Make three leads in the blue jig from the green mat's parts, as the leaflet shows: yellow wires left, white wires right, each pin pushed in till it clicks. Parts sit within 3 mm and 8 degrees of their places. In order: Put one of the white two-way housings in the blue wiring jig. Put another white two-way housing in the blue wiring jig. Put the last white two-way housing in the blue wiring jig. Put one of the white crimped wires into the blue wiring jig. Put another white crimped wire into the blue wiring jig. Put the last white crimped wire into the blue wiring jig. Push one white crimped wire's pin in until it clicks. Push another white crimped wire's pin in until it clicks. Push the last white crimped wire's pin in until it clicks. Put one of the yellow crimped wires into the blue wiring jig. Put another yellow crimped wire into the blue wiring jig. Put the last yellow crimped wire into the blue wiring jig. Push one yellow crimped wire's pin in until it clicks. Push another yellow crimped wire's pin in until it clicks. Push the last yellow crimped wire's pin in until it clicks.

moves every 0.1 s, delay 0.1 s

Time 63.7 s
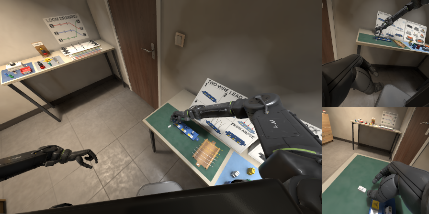C550 R524663351459587473442498581010t513523604i513555605m505537562r492534556l482533550e590572306 L414655282562559449440495420008t513476605i513446605m505463562r492466555l482467550e376569246

R495506495
R490513492
R487518489
R487518490
R490515492
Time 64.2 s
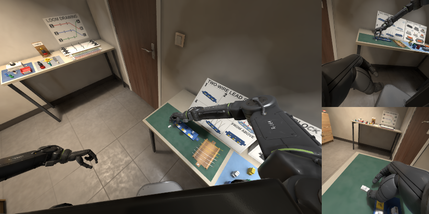C550 R521666349459587473442498581010t513523604i513555605m505537562r492534556l482533550e588576306 L414655282562559449440495420008t513476605i513446605m505463562r492466555l482467550e376569246

R493511493501500501500
hold
R498503497
hold
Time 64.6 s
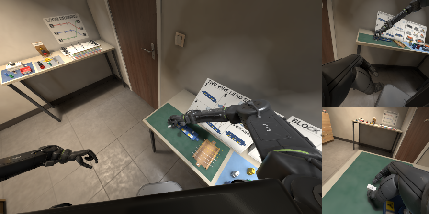C550 R518670347459587474442497581010t513523604i513555605m505537562r492534556l482533550e587579305 L414655282562559449440495420008t513476605i513446605m505463562r492466555l482467550e376569246

hold
hold
Rt500505500i500495500
R501499499
Ri500495500
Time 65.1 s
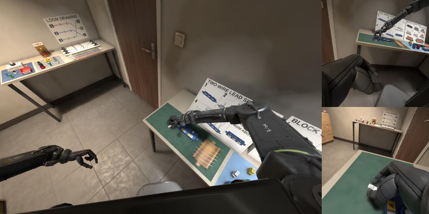C550 R518670347459587474442497581009t513524604i513554605m505537562r492534556l482533550e587579305 L414655283562559449440495420008t513476605i513446605m505463562r492466555l482467550e376569246

Rt500505500i501495500
Ri501495500
Rt499501500i500498500
Rt500500499m500500499r500500499
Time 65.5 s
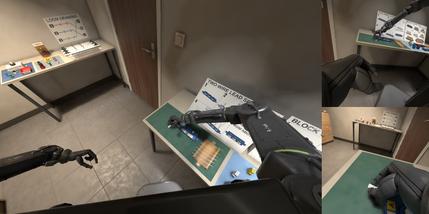C550 R518670347459587474442497581002t513529605i513549606m505537562r492534556l482533550e587579305 L414655283562559449440495420008t513476605i513446605m505463562r492466555l482467550e376569246

Ri500499499l500500499
R501499499t500501499
R503494501m500500499r500500499
R505488502
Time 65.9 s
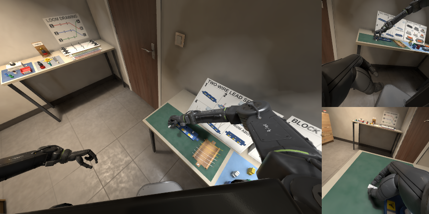C550 R518670347459587474442497581003t513528604i513549606m505537562r492534555l482533549e587579305 L414655283562559449440495420008t513476605i513446605m505463562r492466555l482467550e376569246

R509484505
R512482507
R513484508
R511486506499500500500
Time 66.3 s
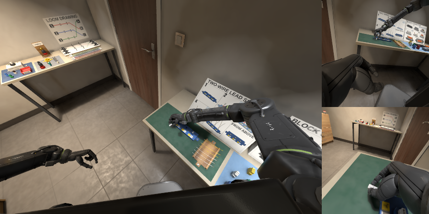C550 R521665349459587474442497581003t513528604i513549605m505537561r492534554l482533549e590575305 L414655283562559449440495420008t513476605i513446605m505463562r492466555l482467550e376569246

R508491503
hold
hold
hold
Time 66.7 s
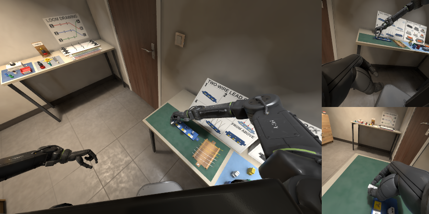C550 R523663350459587474442497581003t513528604i513549605m505537561r492534554l482533549e590572306 L414655282562559449440495420008t513476605i513446605m505463562r492466555l482467550e376569246

hold
R498496496505496500500 L511499508502500500500
R495492491510491500500 L523498517505499500500
R492487484518485500500 L541497532508499499500
R489483479524481500500t501501500 L554495543511498499500
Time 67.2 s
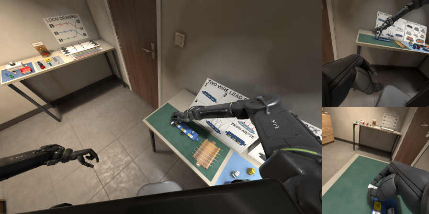C550 R522661349460589476438493578003t513528604i513549605m505537561r492534554l482533549e593573304 L417655285563560451440497420008t513476605i513446605m505463562r492466555l482467550e376570247

R489480477531480500500 L564495551513498499500
R491478477535483500500 L568494554514497499500
R495478480538488498500t500502500 L569494555514497499500
R499479484539493497500 L570494555514497499500
